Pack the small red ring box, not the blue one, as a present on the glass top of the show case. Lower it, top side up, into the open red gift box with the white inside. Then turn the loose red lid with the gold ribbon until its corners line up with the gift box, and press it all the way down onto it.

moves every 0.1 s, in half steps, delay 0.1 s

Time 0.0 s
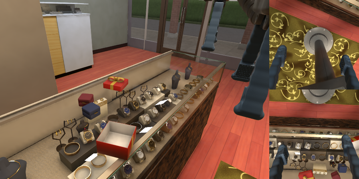C528 R562531383500600500456500410124e613484447 L549537312500600500544500590124e554478229

hold
R498500501
R494498506498506501500
R486496511495514503500
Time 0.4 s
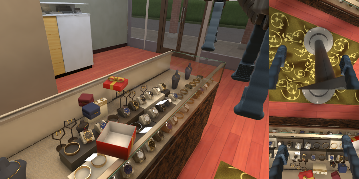C528 R562531383500600500455500411124e613484447 L549537312500600500544500590124e554478229

R476492522490524506500
R465490534487534509500e518536521
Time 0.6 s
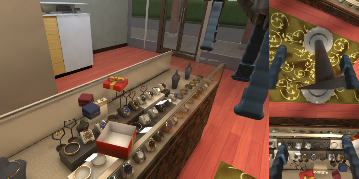C528 R561531384499600498452498412124e613486449 L549537312500600500544500590124e554478229

R452490547480546510500e523546525
R443492560476556511500e523558528
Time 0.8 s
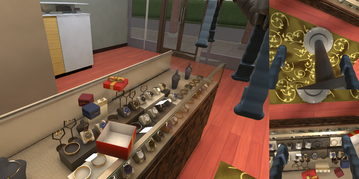C528 R558530387496600494443493418124e615490451 L549537312500600500544500590124e554478229

R434496571473566510500e519574533
R427504582469572508500e512586533
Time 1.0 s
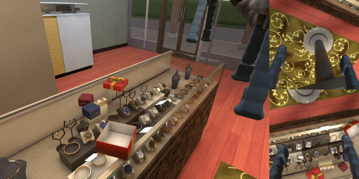C528 R552529394491599486428484433124e617496453 L549537312500600500544500590124e554478229

R420514591464578504500e504596533
R415528597462584500500e495604529
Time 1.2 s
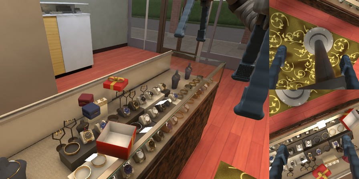C528 R547529399487597481418478447124e617503456 L549537312500600500544500590124e554478229

R409544599461586494500e482610523
R401560594459586488500
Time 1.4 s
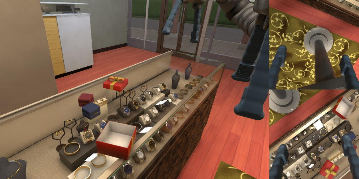C528 R540532407481595473408474471124e617513458 L549537312500600500544500590124e554478229

R393578582460586483500
R385592566463582476500e431608499
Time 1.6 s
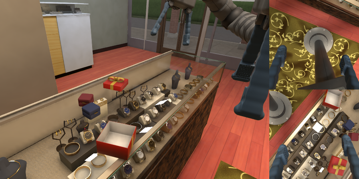C528 R529538416477591465403477504124e613522459 L549537313500600500544500590124e554478229

R381604547467580471500e415600490
R377610526471576466500e398592477
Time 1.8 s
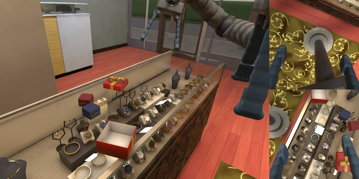C528 R520546421476589461405486528124e606531459 L549537312500600500544500590124e554478229

R375610504479570464500e387576468
R373606484488566463500e379556459
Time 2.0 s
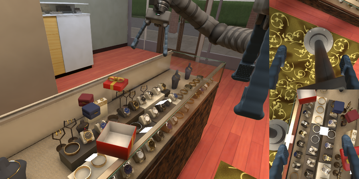C528 R512553422477588459410496543124e598538457 L549537313500600500544500590124e554478229

R375596468495560463500e376538451
R379584459504556465500e376520444
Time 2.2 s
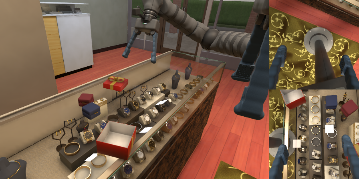C528 R499564420480589460422510562124e587542453 L549537313500600500544500590124e554478229

R387568456509554470500e381504440
R396552455516550473500e389490438
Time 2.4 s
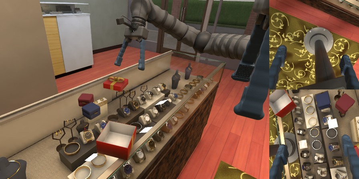C528 R490570416484592464433517573124e577543448 L549537312500600500544500590124e554478229

R405536459522546479500e400478436
R414520465525544484500e410468437
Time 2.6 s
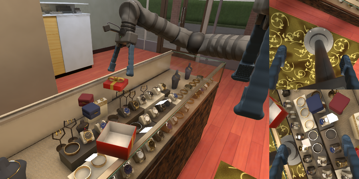C528 R484573414486594469442518580124e568541442 L549537312500600500544500590124e554478229

R422508471526540488500e422464441
R434498478525536494500e435462447
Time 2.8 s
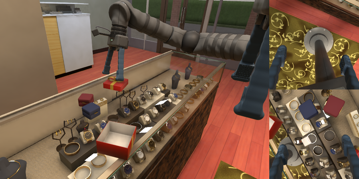C528 R477575411487596477453515587124e561538437 L549537312500600500544500590124e554478229

R445490485524530497500e447464453
R456486490521524499500e459468462
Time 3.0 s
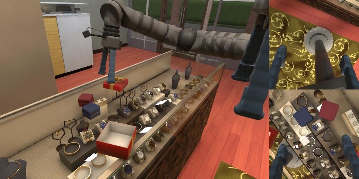C528 R470575409488598487464508593124e556535433 L549537312500600500544500590124e554478229

R468486494517518501500e469472470
R477490498513514501500
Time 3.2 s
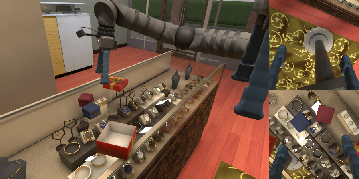C528 R467573408487599493470503595124e554533430 L549537312500600500544500590124e554478229

R487494499
hold
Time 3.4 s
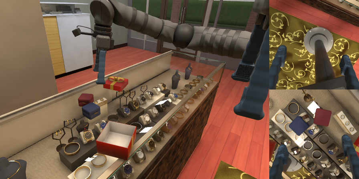C528 R466573408487599495473501596124e552532429 L549537312500600500544500590124e554478229

hold
hold
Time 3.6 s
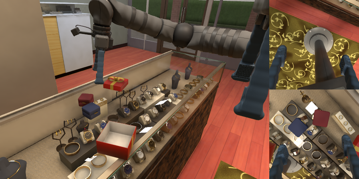C528 R466573408486599496474500596124e552531429 L549537312500600500544500590124e554478229

R496506500500502500460
R488516503500508500460
R475530506500516500460
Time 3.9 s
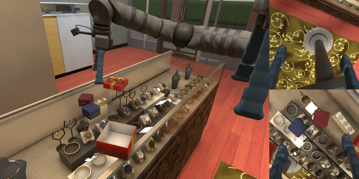C528 R465573408486599497474500597124e552532428 L549537312500600500544500590124e554478229

R464544511500522500500
R452560514500530500460e473512465
